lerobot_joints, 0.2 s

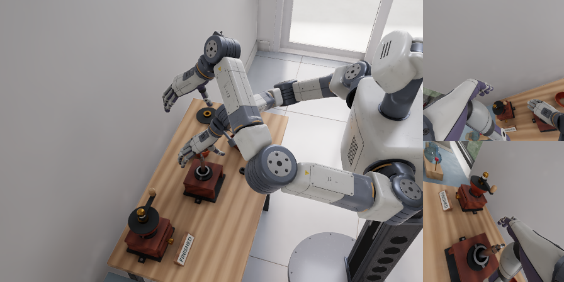R joints 42 32 -45 100 36 -72 24, 603 -127 168, 4 1 -100, 93 37 4, 96, tips 14 -33 110, 22 125 110, 5 128 109, -12 126 107, -30 114 95. L joints 111 5 -74 69 70 -98 60, 608 -48 545, 0 0 -100, -100 0 0, 96, tips 15 12 123, 21 -106 124, 4 -106 125, -13 -107 122, -28 -104 102. Torso joints 780. Base. Camera 444 772 1333, 9 -65 -76, -100 -7 -6
{"right_j1.pos": 42.3, "right_j2.pos": 32.1, "right_j3.pos": -45.2, "right_j4.pos": 100.4, "right_j5.pos": 36.3, "right_j6.pos": -71.8, "right_j7.pos": 24.2, "right_grip.pos": 100, "right_thumb_x.pos": 14.4, "right_thumb_y.pos": -33.1, "right_thumb_z.pos": 109.7, "right_index_x.pos": 22.4, "right_index_y.pos": 125.3, "right_index_z.pos": 110.1, "right_middle_x.pos": 4.5, "right_middle_y.pos": 128.5, "right_middle_z.pos": 109.3, "right_ring_x.pos": -12.5, "right_ring_y.pos": 126.5, "right_ring_z.pos": 107.3, "right_little_x.pos": -30.3, "right_little_y.pos": 114.0, "right_little_z.pos": 94.6, "left_j1.pos": 111.0, "left_j2.pos": 4.8, "left_j3.pos": -73.6, "left_j4.pos": 68.6, "left_j5.pos": 69.5, "left_j6.pos": -97.6, "left_j7.pos": 60.2, "left_grip.pos": 100, "left_thumb_x.pos": 15.1, "left_thumb_y.pos": 12.0, "left_thumb_z.pos": 123.1, "left_index_x.pos": 21.1, "left_index_y.pos": -105.7, "left_index_z.pos": 124.2, "left_middle_x.pos": 4.0, "left_middle_y.pos": -106.2, "left_middle_z.pos": 125.3, "left_ring_x.pos": -12.5, "left_ring_y.pos": -106.9, "left_ring_z.pos": 121.5, "left_little_x.pos": -28.1, "left_little_y.pos": -104.4, "left_little_z.pos": 102.2, "t1.pos": 780.1, "forward.pos": 0.0, "left.pos": 0.0, "turn_left.pos": 0.0}

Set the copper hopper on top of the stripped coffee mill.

{"right_j1.pos": 42.3, "right_j2.pos": 32.1, "right_j3.pos": -45.2, "right_j4.pos": 100.4, "right_j5.pos": 36.3, "right_j6.pos": -71.8, "right_j7.pos": 24.3, "right_grip.pos": 100, "right_thumb_x.pos": 15.1, "right_thumb_y.pos": -36.0, "right_thumb_z.pos": 106.9, "right_index_x.pos": 21.0, "right_index_y.pos": 129.4, "right_index_z.pos": 106.7, "right_middle_x.pos": 3.7, "right_middle_y.pos": 130.5, "right_middle_z.pos": 108.2, "right_ring_x.pos": -12.1, "right_ring_y.pos": 131.1, "right_ring_z.pos": 104.1, "right_little_x.pos": -30.3, "right_little_y.pos": 122.0, "right_little_z.pos": 86.6, "left_j1.pos": 111.0, "left_j2.pos": 4.8, "left_j3.pos": -73.6, "left_j4.pos": 68.6, "left_j5.pos": 69.5, "left_j6.pos": -97.6, "left_j7.pos": 60.2, "left_grip.pos": 100, "left_thumb_x.pos": 15.1, "left_thumb_y.pos": 12.0, "left_thumb_z.pos": 123.1, "left_index_x.pos": 21.1, "left_index_y.pos": -105.7, "left_index_z.pos": 124.2, "left_middle_x.pos": 4.0, "left_middle_y.pos": -106.2, "left_middle_z.pos": 125.3, "left_ring_x.pos": -12.5, "left_ring_y.pos": -106.9, "left_ring_z.pos": 121.5, "left_little_x.pos": -28.1, "left_little_y.pos": -104.4, "left_little_z.pos": 102.2, "t1.pos": 780.1, "forward.pos": 0.0, "left.pos": 0.1, "turn_left.pos": 0.0}
